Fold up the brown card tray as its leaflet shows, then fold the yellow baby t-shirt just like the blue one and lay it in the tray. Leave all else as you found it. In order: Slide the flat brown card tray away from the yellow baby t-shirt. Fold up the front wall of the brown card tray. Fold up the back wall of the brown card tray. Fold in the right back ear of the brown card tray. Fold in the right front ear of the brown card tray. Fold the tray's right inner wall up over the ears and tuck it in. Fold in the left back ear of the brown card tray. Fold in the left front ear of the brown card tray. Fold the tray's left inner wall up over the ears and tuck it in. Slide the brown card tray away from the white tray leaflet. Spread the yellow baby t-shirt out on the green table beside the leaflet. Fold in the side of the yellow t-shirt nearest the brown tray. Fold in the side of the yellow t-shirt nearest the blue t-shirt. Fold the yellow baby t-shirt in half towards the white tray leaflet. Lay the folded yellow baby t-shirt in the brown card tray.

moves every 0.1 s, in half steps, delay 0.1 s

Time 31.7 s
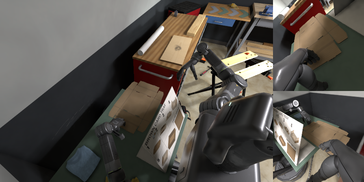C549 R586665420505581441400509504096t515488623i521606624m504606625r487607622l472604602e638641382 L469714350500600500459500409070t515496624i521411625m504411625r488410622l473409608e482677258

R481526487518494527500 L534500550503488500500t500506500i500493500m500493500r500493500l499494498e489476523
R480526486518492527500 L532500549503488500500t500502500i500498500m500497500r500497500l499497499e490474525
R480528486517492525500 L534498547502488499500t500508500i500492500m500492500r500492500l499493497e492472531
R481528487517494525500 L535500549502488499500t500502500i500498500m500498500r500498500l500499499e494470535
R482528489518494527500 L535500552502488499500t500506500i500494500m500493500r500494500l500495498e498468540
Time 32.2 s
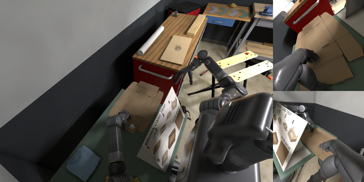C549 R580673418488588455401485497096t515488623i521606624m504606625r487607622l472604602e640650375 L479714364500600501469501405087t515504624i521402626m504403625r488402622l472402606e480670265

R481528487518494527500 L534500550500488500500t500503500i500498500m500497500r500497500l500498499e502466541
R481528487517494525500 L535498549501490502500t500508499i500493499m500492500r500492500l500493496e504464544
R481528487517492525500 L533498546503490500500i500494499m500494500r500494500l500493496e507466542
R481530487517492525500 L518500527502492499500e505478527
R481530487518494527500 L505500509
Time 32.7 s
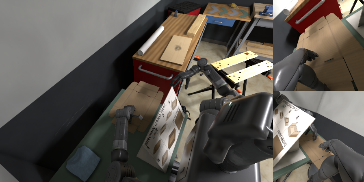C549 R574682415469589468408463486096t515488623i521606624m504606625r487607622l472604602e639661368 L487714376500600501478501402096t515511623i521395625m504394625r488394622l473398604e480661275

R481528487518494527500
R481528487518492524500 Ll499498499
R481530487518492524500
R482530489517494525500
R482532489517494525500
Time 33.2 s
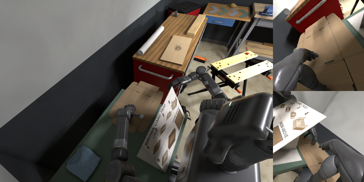C549 R569690413450584480420446473096t515488623i521606624m504606625r487607622l472604602e634671361 L487714376500600501478501402096t515512623i521396625m504394625r488394622l472396602e480661275

R481532487517492525500
R481530487518492527500
R481530487518492527500
R479532489517494525500
R479532489517494525500
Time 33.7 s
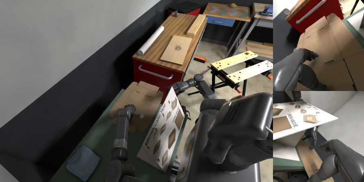C549 R563698410432572489437434458096t515488623i521606624m504606625r487607622l472604602e627681355 L487714376500600501478501402096t515512623i521396625m504394625r488394622l472395602e480661275

R481532490517492525500
R481532490517492522500
R471530485512496514500
R463530482
R460528482500500500500
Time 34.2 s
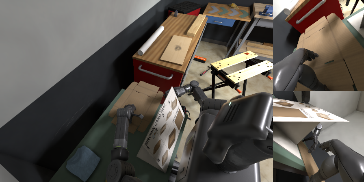C549 R556707407421561493450431448096t515488623i521606624m504606625r487607622l472604602e619687353 L487714376500600501478501402096t515512623i521396625m504394625r488394622l472395602e480661275

R457528482
R457528482e485510495
R461526483
R477516489
hold
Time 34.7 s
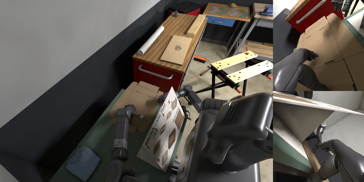C549 R547714403422562493450430448096t515488623i521606624m504606625r487607622l472604602e615690351 L487714376500600501478501402096t515512623i521396625m504394625r488394622l472395602e480661275

R499498498
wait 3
L499506498
L500518500
L500524500
L499518498
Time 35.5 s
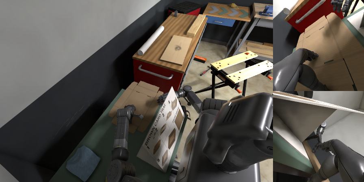C549 R547714403422562493450430448096t515488623i521606624m504606625r487607622l472604602e615690351 L487716377501600502478502402096t515512623i521396625m504395625r488394622l472395602e481662275

L499518496
hold
Lt501500500m501497500
Lm501497501
Lt501499500m501496501
hold
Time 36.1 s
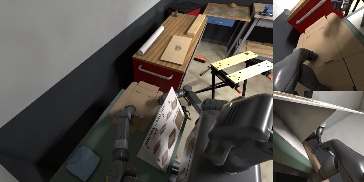C549 R547714403422562493450430448096t515488623i521606624m504606625r487607622l472604602e615690351 L487717377500600504478504402096t515513622i521396625m504396625r488394622l472395602e482663275

Lt501498501m501495501
hold
Lm501495501
Lm501494500
Lt501498500
R490500501 Lm501493500
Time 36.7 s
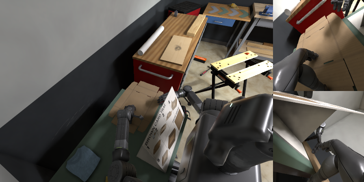C549 R547714403422562493450430448096t515488623i521606624m504606625r487607622l472604602e615690351 L487717377500600504479504402096t515513623i521396625m504396626r488394622l472395602e482663275

R479502503 L499516496
R471502504
R469502504 Lt502497501
R470502502 Lt502496501m500498500
R471502504 Lm500499500
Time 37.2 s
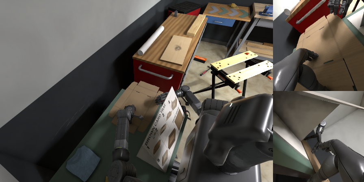C549 R541714404422562493450430448096t515488623i521606624m504606625r487607622l472604602e611691352 L487717377500600504478503402096t515513622i521396625m505391625r488394622l472395602e482663275

R471502504 Lt502495501
R471502504
R476496503 Lm499501501
R487488501
R496482498 Lm500503501
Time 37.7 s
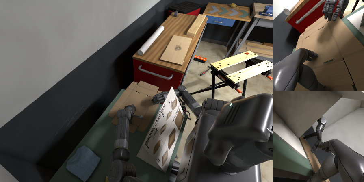C549 R535715405422562493450431448096t516486622i521606624m504606625r487607622l472604602e608691354 L487717377500600503478503402096t516511623i521396625m504390625r488394622l472395602e482662275

R500480497t499503501 Lm501504501
R500478497
R500478497t498504501 Lt501497500m501505501
R499478499t497504501 Lm501506501
R496478498t497504501 Lm501507501
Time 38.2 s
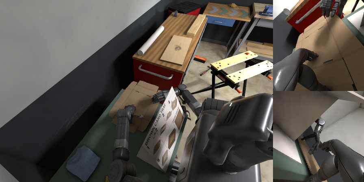C549 R536710404421562493450430448096t517486623i521606624m504606625r487607622l472604602e610691353 L487717377500600503478503402096t516511622i521396625m503390624r488394622l472395602e482662275

R493478498t497504501 Lt500496501m501507502
R492480497t496504501 Lt500497501m501508503
R489480496t496505501
R488480495 Lm502508503
R483478496t496507502 Lt499498500m502508502
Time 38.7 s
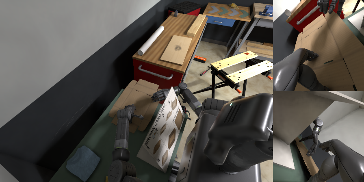C549 R535705404422562493450430448096t516485622i521606624m504606625r487607622l472604602e610691353 L487716377500600505478505402096t516510623i521396625m503392624r488394622l472395602e481663275

R482480497t496508503 L498518491t499497501m502509503
R480482499t496510503
R479482500t496513504
R477482501t496515505 Lm502509502
R479484503t497514504 Lt499498500
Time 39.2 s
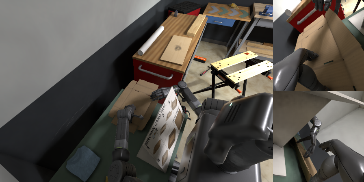C549 R532700404422562493450430449096t514484622i521606624m504606625r487607622l472604602e609691354 L487716377500600504479504402096t516510623i521396625m503392625r488394622l472395602e481663275

R486490502 Lm503510502
Rt498511503
Rt498510503
hold
Rt499510502
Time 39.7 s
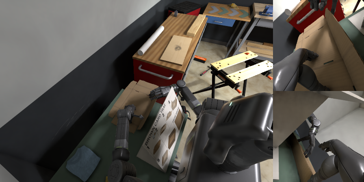C549 R530699404422562493450430449096t514489623i521606624m504606625r487607622l472604602e609691355 L487716377500600504479504402096t515510623i521396625m503392625r488394622l472395602e481663275

Rt499509502 Lt499497501m503511502
hold
Rt498507502
Lt499497500m503510501
Lm502509501
R494498500t497507501
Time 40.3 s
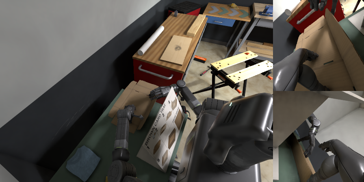C549 R530699404422562493450430449096t516490624i521606624m504606625r487607622l472604602e609691355 L487716377500600504479504402096t515510622i521396625m505396625r488394622l472395602e481663275

Rt497506501 Lt500498501m501506502
hold
Rt497505501 Lm501504502
hold
Lt501498500m500503501
L498522491m500502501
L498524491m500501501
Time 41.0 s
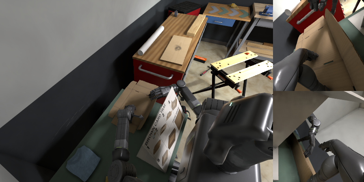C549 R530699404422562493450430449096t516489623i521606624m504606625r487607622l472604602e609691355 L487716377500600504479504402096t515510623i521396625m505397625r488394622l472395602e481663275

L498526491
Lm500500502
Rt496506501 L498528491m500499502
hold
Lm500498501
Rt497505500 Lt502498501m500497501
Rt497504500 Lm500496501
hold
Lm500495500
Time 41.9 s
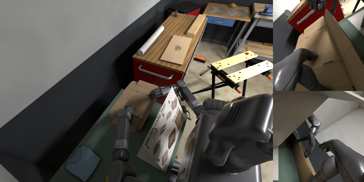C549 R530699404421561493450430448096t516489623i521606624m504606625r487607622l472604602e608691355 L487716377500600504478504403096t515510623i521396625m504397626r488394622l472395602e482663275

Lt503498500m500494500
Rt496504500 Lm500493500
Lm500493500
R493496501502498499500t495504500 Lm500492500
R489494499500496497500 L498528494
R484492500500494497500 Lm500492500
R481490503502494496500
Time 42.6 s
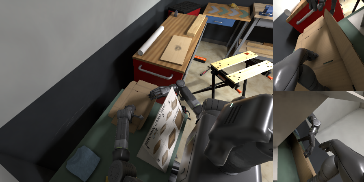C549 R529699404422562492450431448096t515488622i521606624m504606625r487607622l472604602e608690356 L487716377500600504478504402096t515509622i521396625m504396625r488394622l472395602e482662275

R481492506 Lm500491500
R481492506500496497500 Lt503499501
R480494504500496497500 Lm500490500
R478496506500494497500
R478498506501494499500
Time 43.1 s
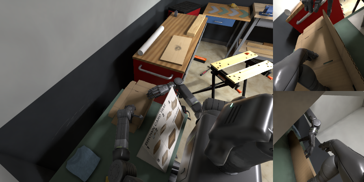C549 R525697406424565489450432446096t515488622i521606624m504606625r487607622l472604602e606689361 L487716377500600504478504402096t515509623i521396625m504392626r488394622l472395602e482662276

R478498506501494499500 Lt503499500
R480500504500496497500t496504501 Lm500499500
R481500506500496497500 Lm500502500
R481502506502496496500 Lm501505501
R481502506503496497500 Lm502507501
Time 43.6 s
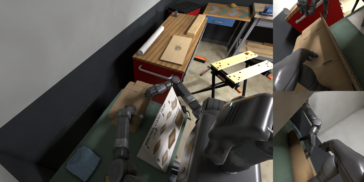C549 R521697407426566486451434443096t515487622i521606624m504606625r487607622l472604602e603688365 L487717377500600502478502402096t516510622i521395625m502385624r488394622l472395602e482662276

R487502503502496499500t496506501 Lm502508501
Rt496505501 L501526492m503510502
Lt501497501i500498499m503511502
R494500500 Lm503511502
Li501497499m503512503
Lt501496501m503512503
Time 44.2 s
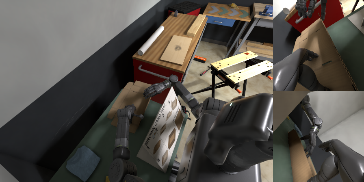C549 R520697408427567486451435442096t515488622i521606624m504606625r487607622l472604602e602688367 L487717378500600502479502402096t516512622i520397625m503389624r488394622l472395602e482662276

L498528489i501495498m503511503
Li500498500m502511503
Li499500500
hold
Li500501500m501509502
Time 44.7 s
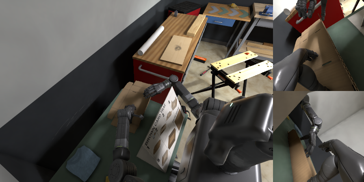C549 R520697408427567486451435442096t515489623i521606624m504606625r487607622l472604602e602688367 L487717378500600503478503402096t516512622i521393624m505394625r488394622l472395602e482662276

hold
Rt497504500 Lt501496501m501508502
hold
hold
R501504492
R508506485t497504501 Lm500507503
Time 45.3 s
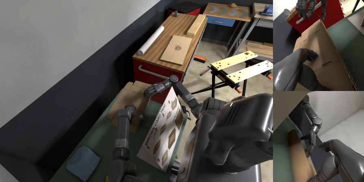C549 R520697408427567486451435442096t515490622i521606624m504606625r487607622l472604602e602688366 L487717378500600503478503402096t515513622i521395624m505395625r488394622l472395602e482662276

R511508482 Lt500495501
R512508484
R514510488t500504501
R512512492t500503500
R512512495 Lm500507502
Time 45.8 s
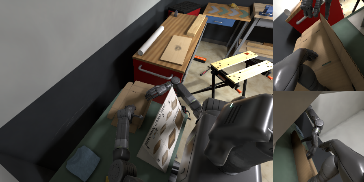C549 R524699404427567486451435442096t514491623i521606624m504606625r487607622l472604602e605689362 L488717377500600504478504402096t515512622i521395624m504394626r488394622l472395602e482662276

R512512495t500502500
Rt501502501
R500502500t501501501 Lm500506501
hold
hold
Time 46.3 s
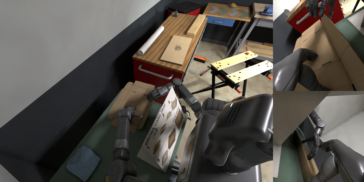C549 R526701403427567485451435442096t515492623i521606624m504606625r487607622l472604602e606689361 L488717377500600504478504402096t515512622i521395624m504394626r488394622l472395602e482662276

hold
hold
Lm500505502
Rt500500499
hold
Rt501500500 Lt501496501
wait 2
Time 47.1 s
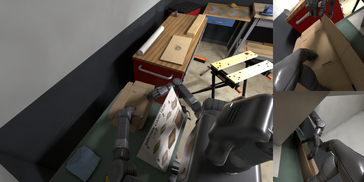C549 R526701403427567485451435442096t516492623i521606624m504606625r487607622l472604602e606689361 L488717377500600503478503402096t515512622i521395624m504394625r488394622l472395602e482662276

R496500501
R494502502t499500500
Lm501504502
hold
hold
hold
Rt498501500
Lm500504502
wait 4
Lm500503502
hold
Rt498501500
hold
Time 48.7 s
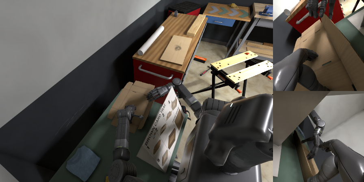C549 R526701403427567485451435442096t516492623i521606624m504606625r487607622l472604602e606689361 L488717377500600504478504402096t515512622i521395624m504394626r488394622l472395602e482662276

Lm500503501
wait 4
Lm500502501
hold
hold
L495528491
hold
Rt498501500
Lm500502502
hold
hold
Rt498500500
Re515490508
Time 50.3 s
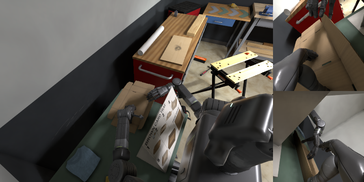C549 R526701403427567485451435442096t515492623i521606624m504606625r487607622l472604602e606689361 L487717377500600503478503402096t515512622i521395624m504394625r488394622l472395602e482662276

R496498501e538474522
Re557456535
Re560446541 Lm499502501
Re554440543
Re544438544
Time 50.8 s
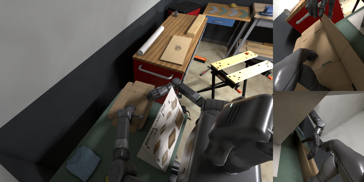C549 R526701404427567485451435442096t515492623i521606624m504606625r487607622l472604602e619678370 L488717377500600503478503402096t515512622i521395624m504394625r488394622l472395602e482662276

Re536436543 Lt501496500
Re528434544
Re521436542
Re511458528 Lt501495501
L496528493
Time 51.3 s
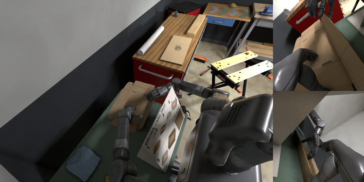C549 R526701404427567485451435442096t515492623i521606624m504606625r487607622l472604602e626662380 L487717377500600503478503403096t515511622i521395624m504393625r488394622l472395602e482662276

hold
Rt499501500
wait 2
R494500500489500496500e494508500 Lm499503502
R492498499479502492500e487516498
R489498499477502489500e485520495
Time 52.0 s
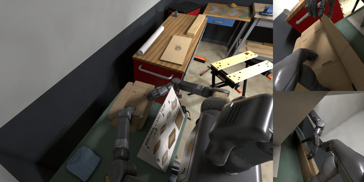C549 R526701403428567482450433446096t515492623i521606624m504606625r487607622l472604602e624663380 L488717377500600503478503403096t515512622i521395624m504393625r488394622l472395602e482662276

R487498501477502489500e483522493
R489500499475502490500t500501500e483522493 Lm500503502
R490500498474502488500e485520495
R489500499475502490500t501500500 Lt502496501
R489498499475502490500t501498501
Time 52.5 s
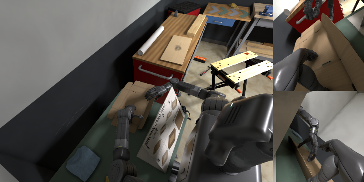C549 R524701402435569468442427463096t515492623i521606624m504606625r487607622l472604602e620668379 L487717377500600504478503403096t515512622i521395624m504394625r488394622l472395602e482662276

R489498499477502489500t501497501e489506502
R489498499478502490500t500497500e486514496
R486492502486502493500e487510498
R483484505495500497500
R481482506 Lm499502501
